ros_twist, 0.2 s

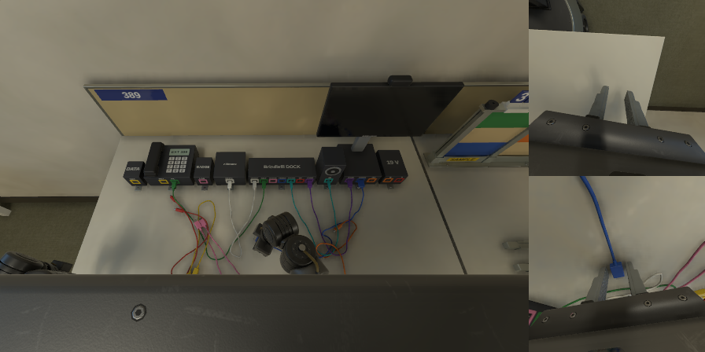R 339 11 14, 12 25 -96, -90 44 0, 32. L 194 530 76, 0 0 -100, 17 99 0, 30. Base. Head 0 60. Camera 117 0 829, 50 0 -87, 0 -100 0

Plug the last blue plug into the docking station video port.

right_twist: {linear: {x: 0.000, y: 0.000, z: 0.000}, angular: {x: 0.00, y: 0.00, z: 0.00}}
right_gripper: {position: 0.000}
left_twist: {linear: {x: 0.000, y: 0.000, z: 0.000}, angular: {x: 0.00, y: 0.00, z: 0.00}}
left_gripper: {position: 0.030}
cmd_vel: {linear: {x: 0.000, y: 0.000}, angular: {z: 0.00}}
head: {pan: 0.00, tilt: 0.00}
